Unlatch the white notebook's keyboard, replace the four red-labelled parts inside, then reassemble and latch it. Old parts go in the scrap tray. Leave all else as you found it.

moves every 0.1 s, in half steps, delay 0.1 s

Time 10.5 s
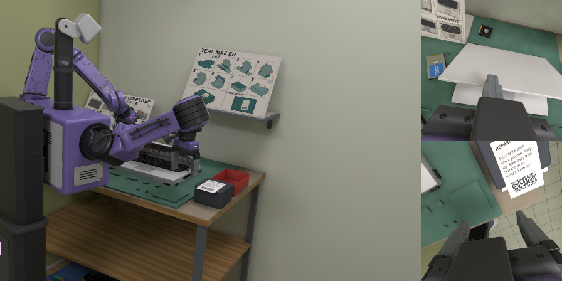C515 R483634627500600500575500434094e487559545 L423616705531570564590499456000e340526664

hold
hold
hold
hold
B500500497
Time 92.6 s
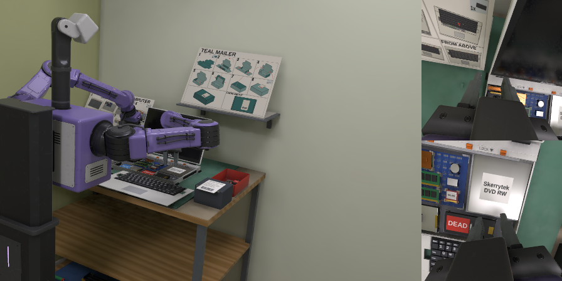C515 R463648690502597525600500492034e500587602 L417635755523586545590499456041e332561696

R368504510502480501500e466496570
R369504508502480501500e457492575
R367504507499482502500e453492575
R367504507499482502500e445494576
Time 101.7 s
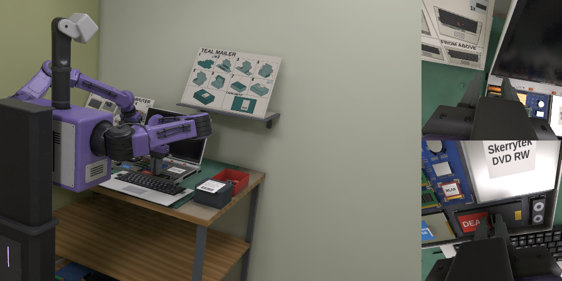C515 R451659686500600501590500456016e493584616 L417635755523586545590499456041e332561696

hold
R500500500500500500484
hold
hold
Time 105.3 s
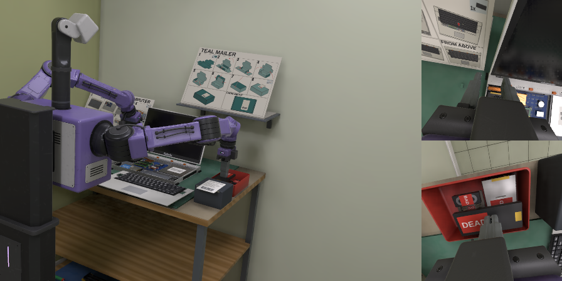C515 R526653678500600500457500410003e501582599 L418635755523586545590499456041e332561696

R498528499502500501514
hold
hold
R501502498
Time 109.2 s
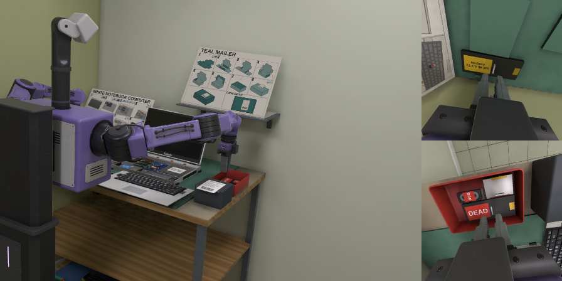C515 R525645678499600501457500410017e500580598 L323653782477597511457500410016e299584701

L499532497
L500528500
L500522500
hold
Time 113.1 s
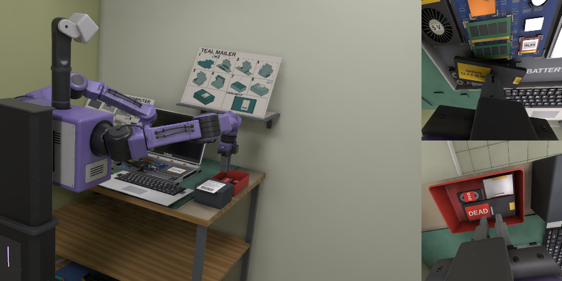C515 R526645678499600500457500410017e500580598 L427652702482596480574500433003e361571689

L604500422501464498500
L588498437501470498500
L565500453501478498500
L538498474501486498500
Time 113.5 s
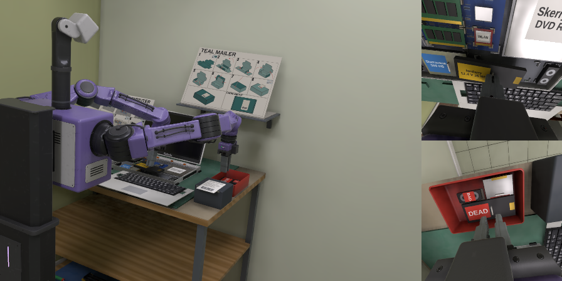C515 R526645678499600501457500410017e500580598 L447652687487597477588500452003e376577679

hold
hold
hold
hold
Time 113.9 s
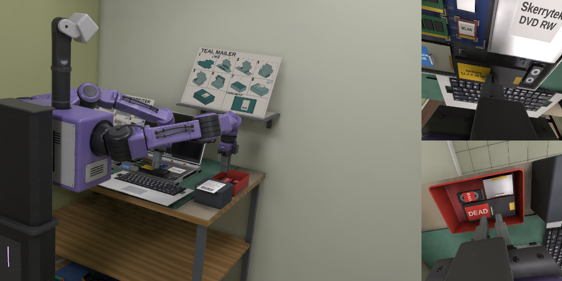C515 R526645678499600501457500410017e500580598 L450652685489597477590500456003e377578677

L503510499497502501500
L503520497496502500500
L503526499
L502524501498500499500
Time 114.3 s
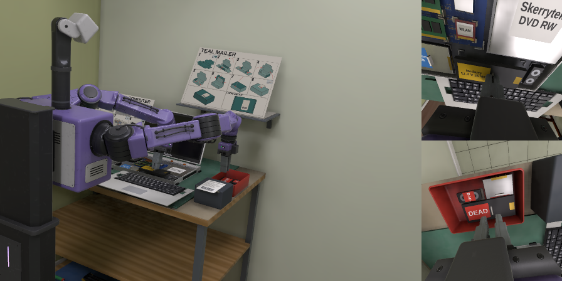C515 R525645677499600501457500410017e500580598 L450654684489596476589499455003e378580677

L499520502
L500516500500500500514
L500510500
hold
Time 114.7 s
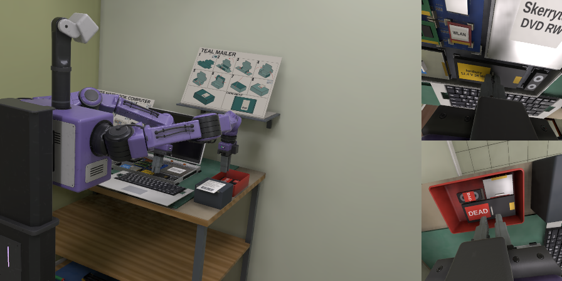C515 R525645677499600501457500410017e500580598 L451658685489596475589499455017e379583677

hold
L498502499
hold
hold
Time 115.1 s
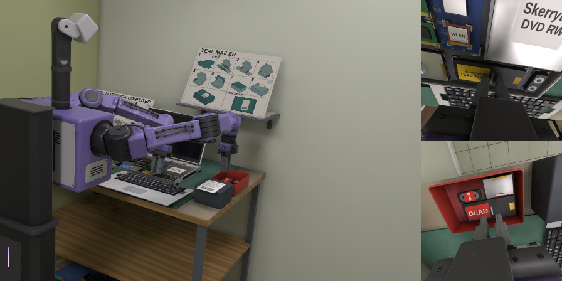C515 R526645678499600501457500410017e500580598 L451658685489596475589499455017e379583677

hold
R485500493500490500500 L500490500
R470500484500476500500 L498480499
R445498471500456500500 L490464498e483476514
R426498460499440502506e512506449 L478456495503500499500e467460524
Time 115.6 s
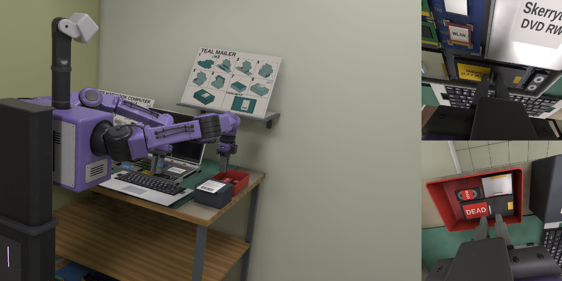C515 R523645677499600501462500408017e501580596 L450657685489596475589499455017e378582677

R412498456497430501500e512510444 L456466491506498496500e446440537
R409500454497426503500 L435486488509498495500
R412500451497426503500 L422500484511500494500
R416502448498426504500 L416504482511500494506
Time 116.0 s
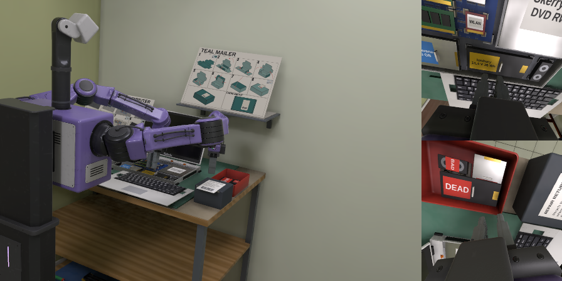C515 R510645669499600499500499400023e503581586 L444652683491597478590499456017e370573682

R423506443498426504500 L416506482511500494500
R432512438498426504500 L416506482511500496500e433444511
R443518432498424504500 L417506484511500496500e438448507
R452522427498424504500 L417506484511498496500e440452501
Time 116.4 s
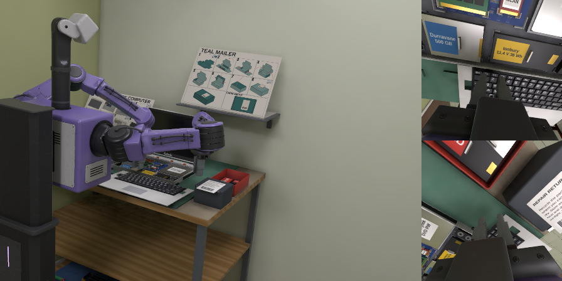C515 R496646660498600498544499410023e504583577 L429653680494599486590499456023e357560686

R463528422498426504500 L422506484511498496500e445454495
R473530420498428504500 L427506482511500496500e451460491
R482528428497440503500 L442504487510500498500e464468492
R489522447497456503500 L460502491e477478494
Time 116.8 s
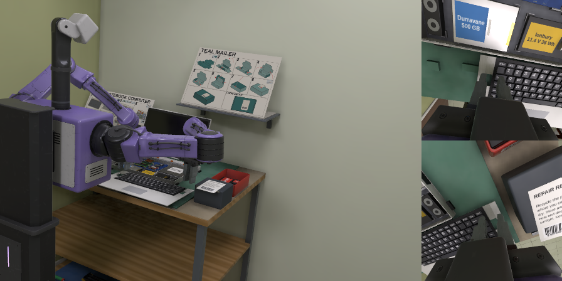C515 R488651644498600497582500443023e503591562 L414654677498600493590499456023e345550685

R496514470497476501500 L479502497
hold
hold
R498500499
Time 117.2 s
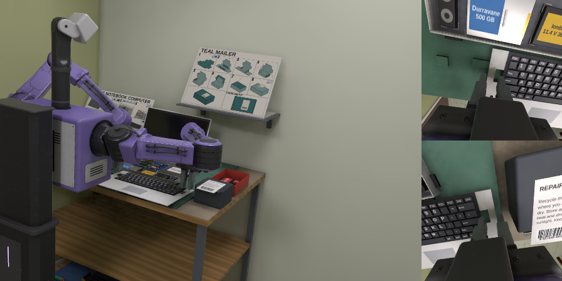C515 R487654639498600496590500456023e502593559 L410654676498600495590500456023e344549684

R498500499
R498502499
R500512500 L500510500
R503522499502498501500 L498520499503500499500
R503528499 L497526501
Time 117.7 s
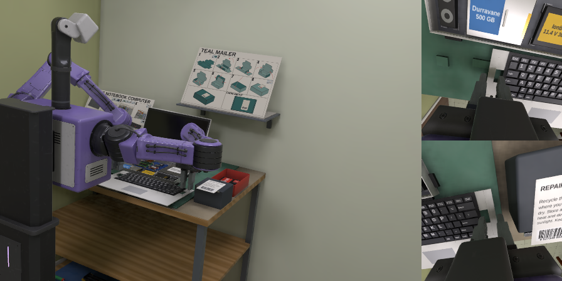C515 R487655639498600496590500456023e502593559 L410655676498600495590500456023e345549685

R501528498 L498524499
R500524500 L498522499
R498520499 L500520500
R500514500 L500514500
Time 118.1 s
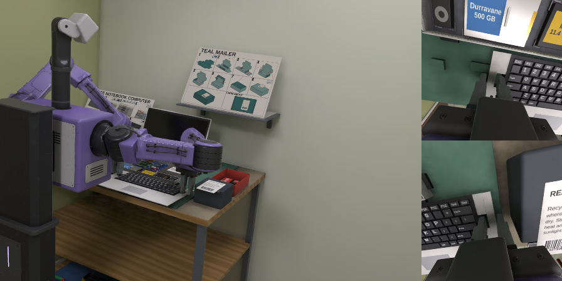C515 R487660639497600496590501457023e502594559 L410660676498600496590500456023e347551685

hold
hold
R500500500500500500478 L500500500500500500478
R500502500
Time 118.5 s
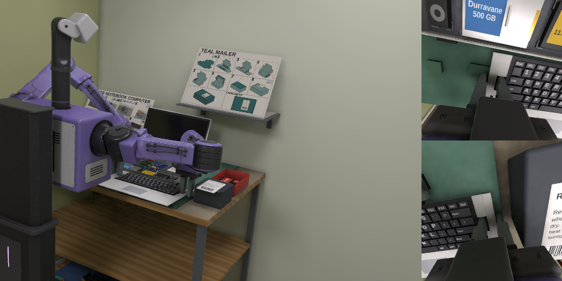C515 R487661639497600497590501457023e502594559 L410661676498600496590500456023e347551685

hold
L500500500
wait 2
R500488500501500498500 L500486500
R500472504 L502470505503500499500
R501456527506500496500 L500456529505500498500e472484498
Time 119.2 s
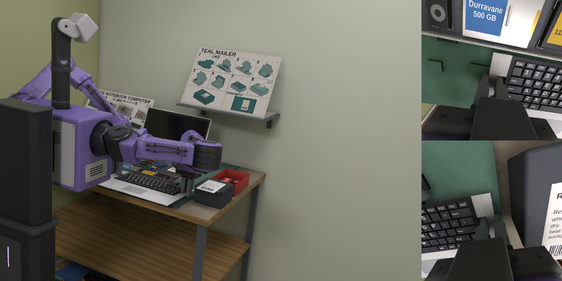C515 R487660639497600497590501457014e502594558 L410660676498600496590500456015e347550684

R497454554506500496500 L498454556506500496500e464490508
R495468588506500496500e514466581 L495470588e462506520
R494484609e513462607 L494486609e466522531
R494498620e506466621 L492498619e473534536
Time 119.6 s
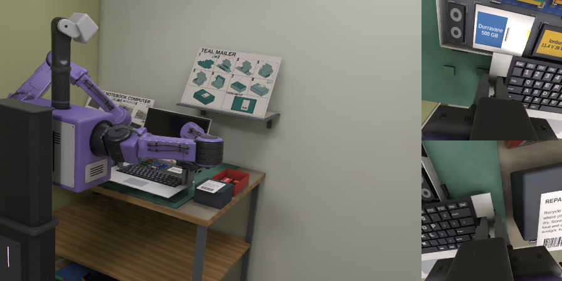C515 R487653649499600500590501456014e504588570 L410653687500600500590500456015e340550687

R493500622e496470624 L494500620e479538537
R494502620e486476621 L492500619e485540533
R492500619e479484618 L492500619e491540529
R492500619e471490616 L492502619503498499500e495542526
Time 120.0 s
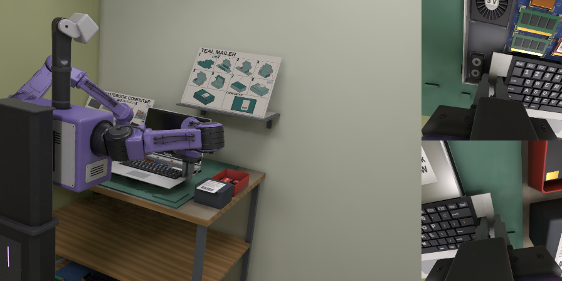C515 R486653668499600500590501456014e503584587 L409653706500600499590500456015e338555692

R493500618e465498610 L492502615e500542524
R494500596 L494502596e504538520
R494500570 L494500570
R498500539 L496498538
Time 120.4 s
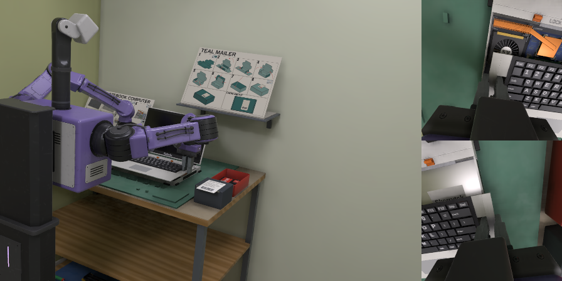C515 R485654688499600500590500456014e498583607 L407654726500600499590499456015e337563696

hold
hold
hold
L500498500
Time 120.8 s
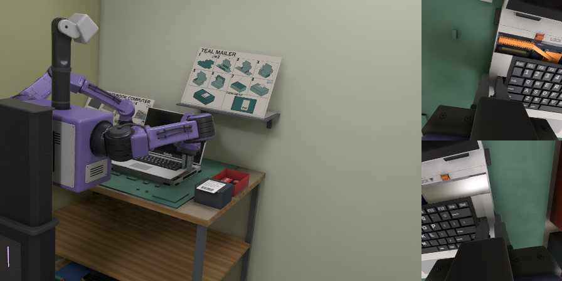C515 R484654693500600501590501456014e496583611 L407654731501600500590500456015e337565697

R500498500 L501500503
R507500510 L506500511499500502500
R512502521 L512502521
R516506532 L516504532
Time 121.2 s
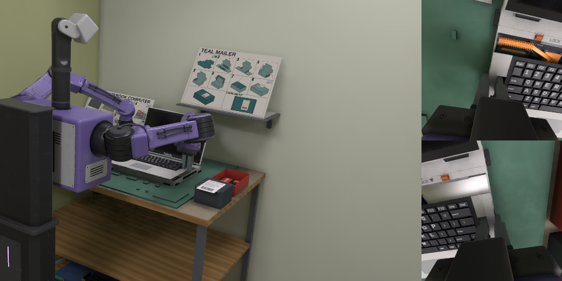C515 R485654694500600501590501456014e496583612 L407654732501600500590500456015e338565697

R517510534 L517510534
R513512526 L513512526
R508514512 L508516512
R502516501 L501516503
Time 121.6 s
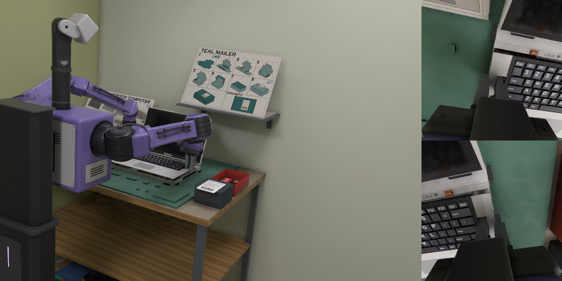C515 R488656700499600500590501456014e493585617 L410655737500600500590500456015e342570698

R501514498500500500510 L500514500502500501510
R498510499500500500508 L498508499500500500508
R500504500
hold
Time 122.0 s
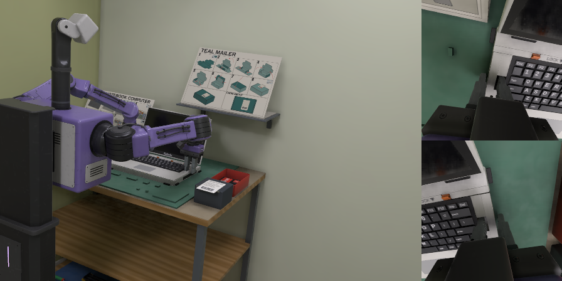C515 R488658700499600501590501456022e493586617 L411658738500600500590500456022e343571698

hold
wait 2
R500494500 L500496500
R499486502498500499500 L502490501
R499482502 L502484501
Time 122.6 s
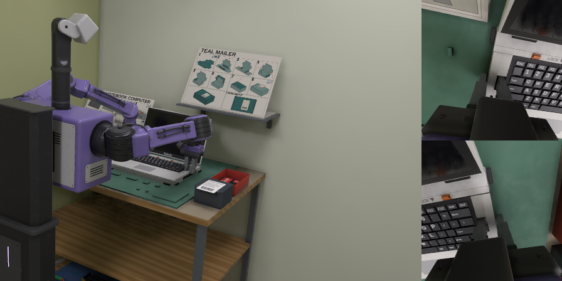C515 R488657700499600500590501456022e493586617 L411657738500600500590500456023e343571698

R502482501 L499484502499500502500
R508488497e503502497 L492490503
R514494493 L486496507
R518500490 L482500510
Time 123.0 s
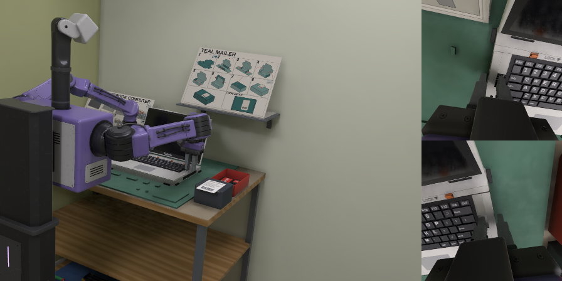C515 R489655700499600500590500456022e493585617 L410655738499600499590500456023e343570698

R519502491 L482502510e482502505
R514508493 L486508507e489506506
R508516497 L492514503e494508504
R503522499 L497520501e501510503
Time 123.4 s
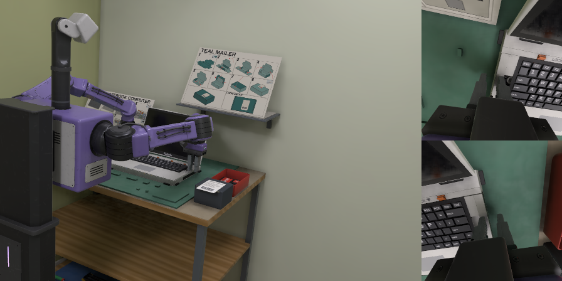C515 R492656698499600500590500456022e494586616 L407656739500600499590500456023e341570699

R500522500 L500522500e503512503
R500522500498500499500
L500522500
hold
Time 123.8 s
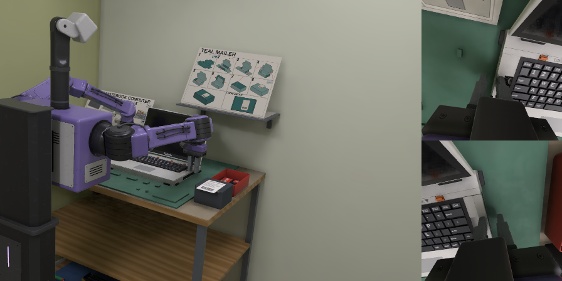C515 R492657698500600501590501456022e494587616 L407657739500600500590500456022e341571699

hold
R500504500 L502504501
R497488503498500499500 L504488500501500503500
R489478510509500495500 L516478499510500498500
R479472521520500489538 L528472495522500490538
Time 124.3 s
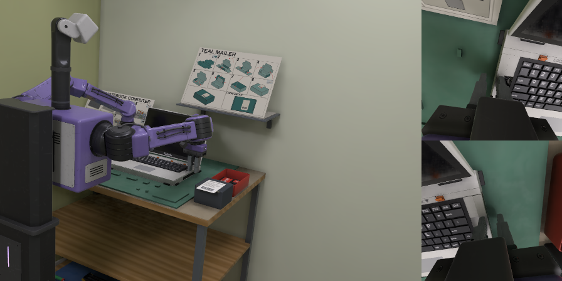C515 R491655699500600501590500456022e494585616 L408656740500600501590500456023e341570698

R471476526529500485500 L538476493531500485500
R464484532534500483500e509490480 L547484493536500483500
R463490538537500482500e510500483 L553490494537500482500
R462492540540500481500e507500484 L555492494539500482500e525462470
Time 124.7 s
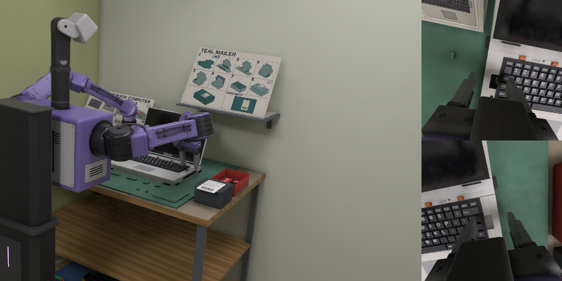C515 R486652704509598518590500456060e495583613 L415652739508598519590501456061e341564696

R462490540540500481500 L554490492540500481500
R459488536540498481500 L552488491540500481500
R459486536539498482500 L552486491538500480500
R460488535539498482500 L553488494538500480500
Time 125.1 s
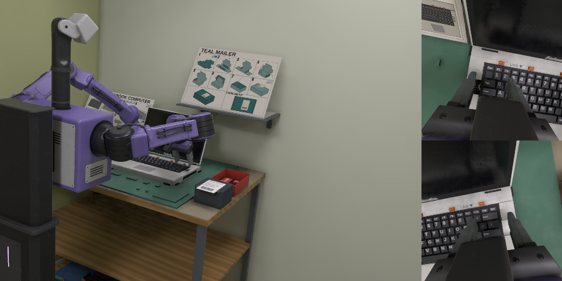C515 R479650711521589540590499456060e495582611 L425651737519589541590501457061e347557689

R462490535539500482500 L553488494537500482500e580470420
R462488535539500482500 L550488492536502483500e577482423
R467490529531500485500 L541488492531502485500e560494441
R475490521525498489500 L529492494523502488500e540502461
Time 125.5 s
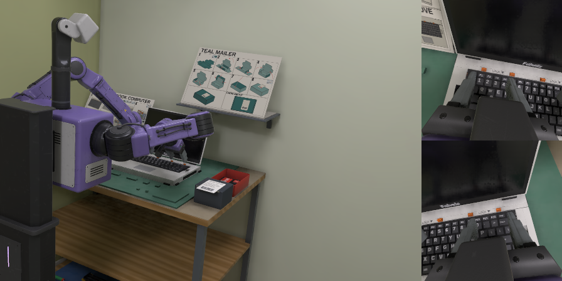C515 R472648718530573561590500456060e494582614 L435648736529574561590501456061e363552674

R485494513 L517494497514500493500e520502480
hold
R497500501503500499500 L503498499
hold
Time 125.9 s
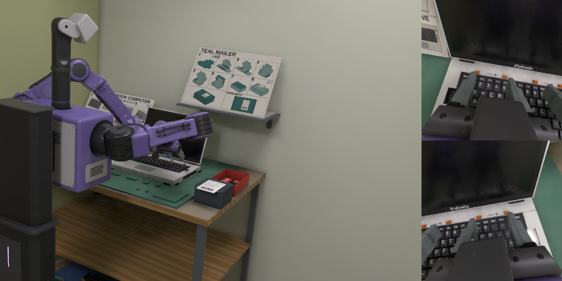C515 R470647719532569566590500456060e494583615 L437648735531569566590501456061e366552671

hold
R500500500
R501500503 L501502503
R507506514 L507506514501500498500e495514520
R512512527 L514512526e489528539
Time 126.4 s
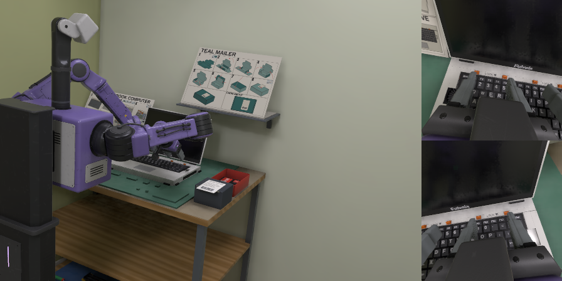C515 R470647719532568566590500456060e494583615 L437648736531569566590501456061e366552671

R519518540 L519516540e486542555
R521520545500502500500 L521522545e487548553
R517522534 L514522537501500498500e495542540
R509522519 L508522521
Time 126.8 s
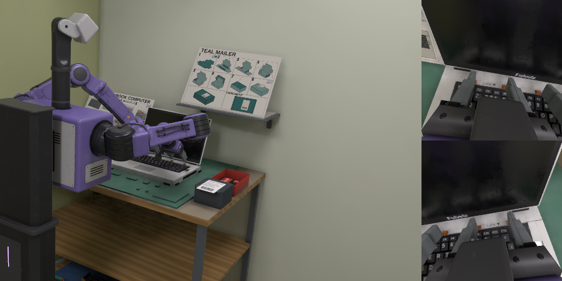C515 R474651727532568565590500456060e491586620 L441652743532568566590500456061e364560681

R501516503 L503516503
R499510493 L498512495
R494506489 L496506489
R494506489 L494504489
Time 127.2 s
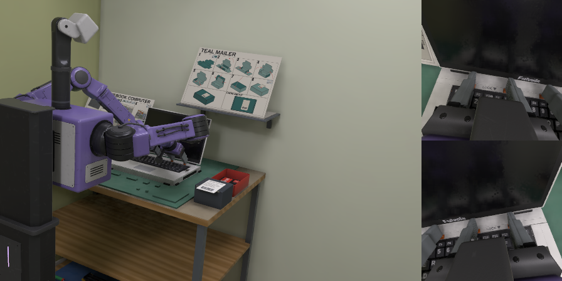C515 R474653727532568566590500456060e491587620 L441654744532568566590500456061e364562682

R496506489 L494504489
R496504494 L496502494
R498492495 L498492495497500501500
R495478491e502492495 L495478491
